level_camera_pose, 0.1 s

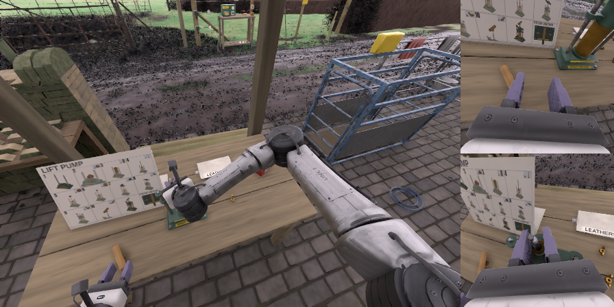R -210 508 313, -58 47 66, 75 0 66, 22. L -357 638 75, -11 37 92, 99 0 12, 43. Base. Camera 1521, 0 74 67, 100 0 0
R447627328442547566575500566022 L411659269489537592599500512043 B500500500

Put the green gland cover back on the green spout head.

R447629328442547566575500566000
